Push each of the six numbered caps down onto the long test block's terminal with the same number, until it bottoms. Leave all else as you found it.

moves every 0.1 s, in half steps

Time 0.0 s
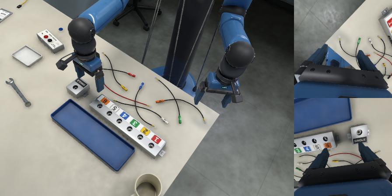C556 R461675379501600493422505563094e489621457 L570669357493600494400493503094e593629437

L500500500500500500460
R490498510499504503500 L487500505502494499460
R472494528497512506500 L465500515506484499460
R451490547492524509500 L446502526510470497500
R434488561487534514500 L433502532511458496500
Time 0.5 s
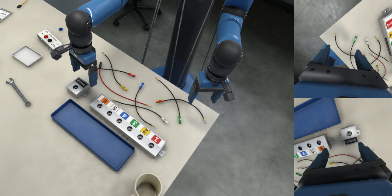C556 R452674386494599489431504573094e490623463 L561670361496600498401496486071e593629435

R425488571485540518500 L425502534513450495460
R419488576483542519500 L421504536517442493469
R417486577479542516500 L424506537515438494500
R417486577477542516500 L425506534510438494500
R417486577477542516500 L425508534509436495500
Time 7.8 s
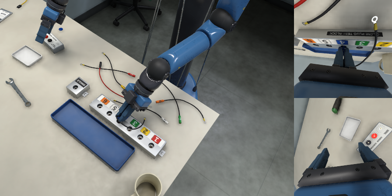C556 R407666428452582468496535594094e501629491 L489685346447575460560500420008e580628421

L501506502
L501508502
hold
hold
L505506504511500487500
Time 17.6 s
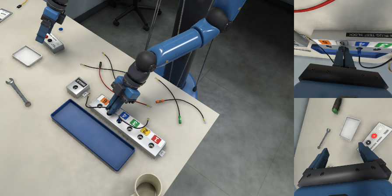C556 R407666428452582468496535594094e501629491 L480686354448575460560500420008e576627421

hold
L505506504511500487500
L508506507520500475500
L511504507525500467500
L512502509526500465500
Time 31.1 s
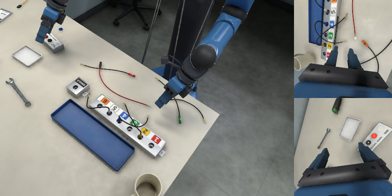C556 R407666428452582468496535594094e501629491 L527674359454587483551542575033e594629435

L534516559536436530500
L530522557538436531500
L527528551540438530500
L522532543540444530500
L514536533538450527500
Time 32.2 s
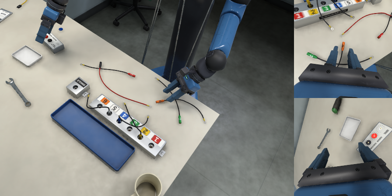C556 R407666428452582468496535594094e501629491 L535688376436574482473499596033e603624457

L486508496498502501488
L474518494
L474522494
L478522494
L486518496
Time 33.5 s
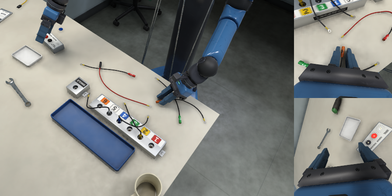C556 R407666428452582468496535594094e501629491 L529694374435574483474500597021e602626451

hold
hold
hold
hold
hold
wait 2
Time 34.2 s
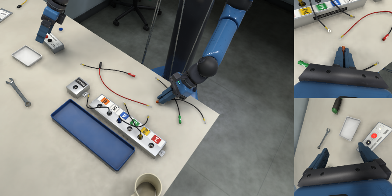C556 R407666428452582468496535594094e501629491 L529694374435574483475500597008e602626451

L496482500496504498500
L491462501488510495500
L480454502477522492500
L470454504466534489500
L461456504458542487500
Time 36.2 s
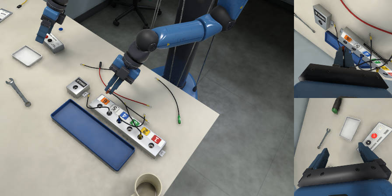C556 R407666428452582468496535594094e501629491 L478673368445577467583542463008e581628425

L467514479460546474500
L473518481460546474500
L479522484466542478500
L483524487473534481500
L489526488481522488500
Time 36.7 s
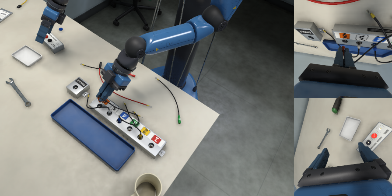C556 R407666428452582468496535594094e501629491 L471679363448577463564506423008e572626421

L492528491492512493500
L497518495496504498500
hold
hold
hold
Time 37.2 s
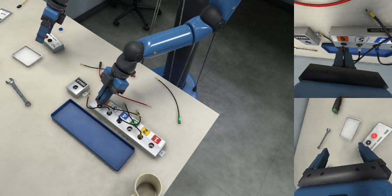C556 R407666428452582468496535594094e501629491 L470683362449577462560500420008e570626420

hold
hold
hold
hold
hold
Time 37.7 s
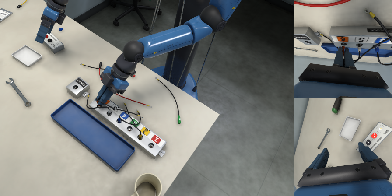C556 R407666428452582468496535594094e501629491 L470683362449577462560500420008e570626420

L500504500
L501510502
L501510502
L500508500
L500508500
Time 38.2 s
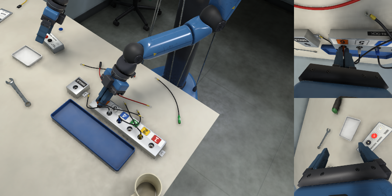C556 R407666428452582468496535594094e501629491 L470685362449577462560500420008e570626420

L500508500
L500506500
L500506500
hold
hold
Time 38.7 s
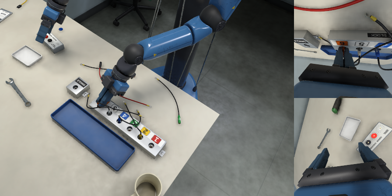C556 R407666428452582468496535594094e501629491 L470686362448577461560500420008e570625420

L504506502509500488500
L507504505518500476500
L511504507523500468500
L513504511524500465500
L512502509523500468500
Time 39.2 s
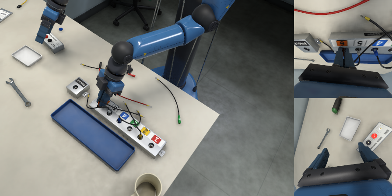C556 R407666428452582468496535594094e501629491 L471686363468592476560500420008e561622415

L508502507521500472500
L507508505513500483500
L506516503507500492500
L506522503505500493500
L506526503507500492500
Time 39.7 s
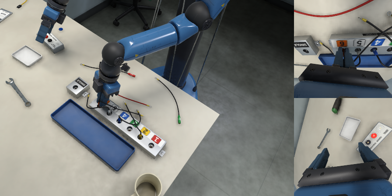C556 R407666428452582467496535594094e501629491 L471687363478596483560500420008e553618410

L506526503507500489500
L504520502509500488500
L506520503508500491500
L506520503
hold
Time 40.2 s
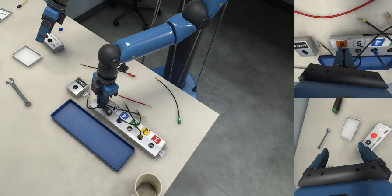C556 R407666428452582467496535594094e501629491 L471687363482598487560500420008e550615408

hold
L505510504502500496510
L505502504502500496512
L505500504
hold
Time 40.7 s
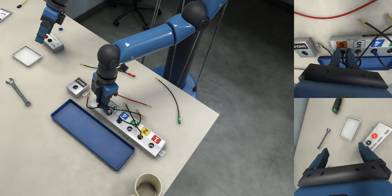C556 R407666428452582468496535594094e501629491 L471687363484598488560500420020e550616409

hold
L503494501499502498513
L508478502499506498500
L514460504496512498500
L522458506486530492500
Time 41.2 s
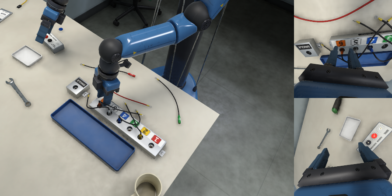C556 R407666428452582468496535594094e501629491 L473682364485598488556498417033e552617410

L530464508477550488500
L543470507472562484500
L553476504472564479500
L564482503473564476500
L574486501473564474500
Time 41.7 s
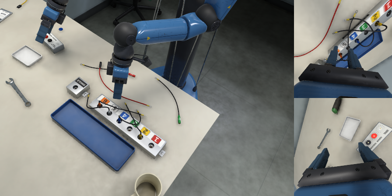C556 R407666428452582468496535594094e501629491 L486674366489595471501471404033e564624418

L587490499472564472500
L595496496473562469500
L603502494474560467500
L611506492476560466500
L614510490476558463500
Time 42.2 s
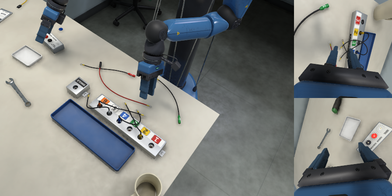C556 R407666428452582468496535594094e501629491 L517674365494588452433461437033e588629429

L611516489477556460500
L606522488478556457500
L600526486478554457500
L585532488478550457500
L566536487482544460500
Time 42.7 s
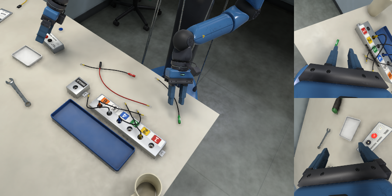C556 R407666428452582468496535594094e501629491 L543681362499578437402487486033e609627443

L544540489487532469500
L526538492491520480500
L511522496497510490500
L503508498
hold
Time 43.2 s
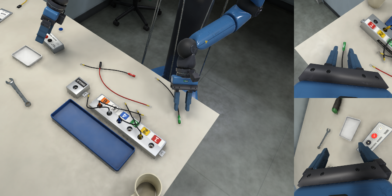C556 R407666428452582468496535594094e501629491 L549688360500575433400500500033e611626446

hold
L498508488498500501488
L494516473
L495520471500502500500
L496522477
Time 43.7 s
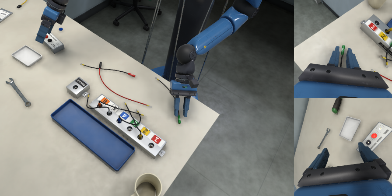C556 R407666428452582468496535594094e501629491 L548691355499574433400500501021e607626444

L498518488
L500512496
L502506499
L500502500
L500502500
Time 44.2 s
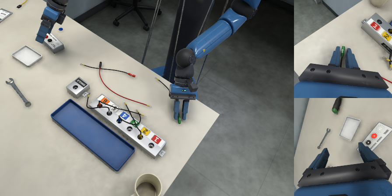C556 R407666428452582468496535594094e501629491 L547694354499574433400500501021e606627443

hold
hold
L500500500500500500479
hold
hold
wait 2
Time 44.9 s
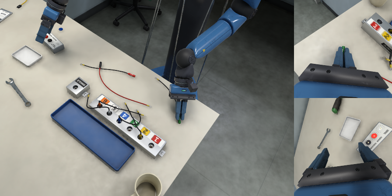C556 R407666428452582468496535594094e501629491 L547694353499574433400500501008e606627443

hold
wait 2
L497480499500498504500
L494460501502492512500
L485452502507480524500
L474450503509470536500
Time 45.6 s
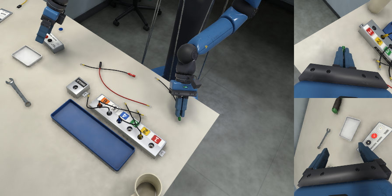C556 R407666428452582468496535594094e501629491 L546687354497575434401490493008e606627444

L464452502510466545500
L459458501512462549500
L455464498516460548500
L450470497518460547500
L446474494517460546500
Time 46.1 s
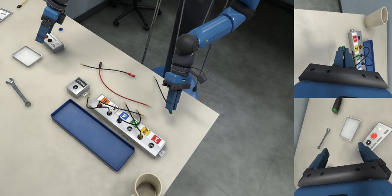C556 R407666428452582468496535594094e501629491 L534676354485579441424452456008e603628441

L445478492517460546500
L444482491520460546500
L445488488523460544500
L445492485525458543500
L449496483525458543500
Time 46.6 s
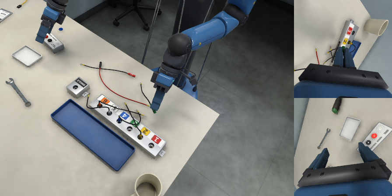C556 R407666428452582468496535594094e501629491 L518672350472581448474441423008e595629434

L451498482527460542500
L454502480528460541500
L458506478527458540500
L462512478529458539500
L466516478532460539500
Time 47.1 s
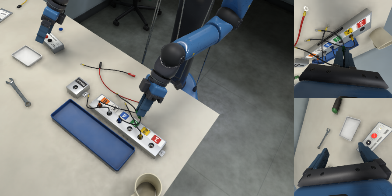C556 R407666428452582468496535594094e501629491 L506673344460580455528464411008e587629426

L472520479531462538500
L477522481530466531500
L484526484527472526500
L488528486517480518500
L492528491507490508500
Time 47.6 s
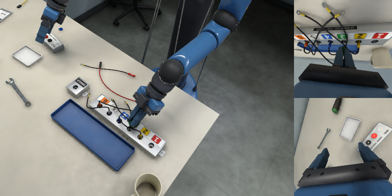C556 R407666428452582468496535594094e501629491 L500680339450578462559499419008e583628421

L497516495
L500506500501500502500
hold
hold
hold
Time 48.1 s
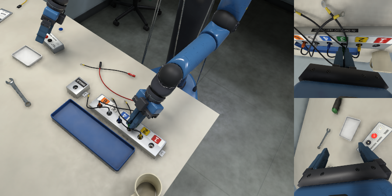C556 R407666428452582468496535594094e501629491 L499683339449577462560501420008e582628420

hold
hold
hold
L500504500
L498510501
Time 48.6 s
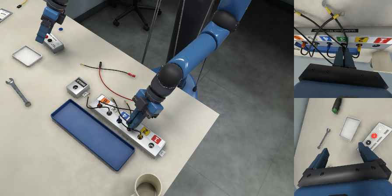C556 R407666428452582468496535594094e501629491 L499683339449577462560500420008e582628420

L498510501
L500510500
L500508500
L500508500
L501508502
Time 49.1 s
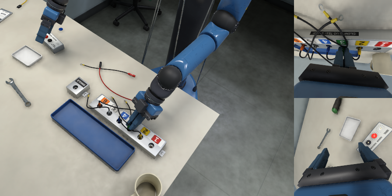C556 R407666428452582468496535594094e501629491 L499686339449577462560500420008e582628420

L501506502
L501506502
hold
hold
L505506504509500488500
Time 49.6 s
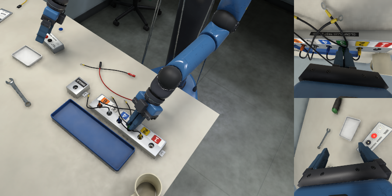C556 R407666428452582468496535594094e501629491 L499686339449577462560500420008e582628420

L508506507518500476500
L512506509523500468500
L512504509526500465500
L509504508525500467500
L508504507521500472500
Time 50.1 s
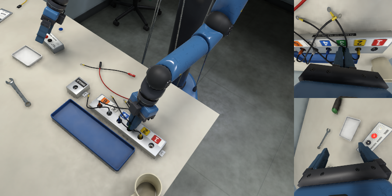C556 R407666428452582468496535594094e501629491 L500686340471593478560500420008e572624411

L507510505513500483500
L507516505507500492500
L507522505505500493500
L505526504507500492500
L505526504509500488500
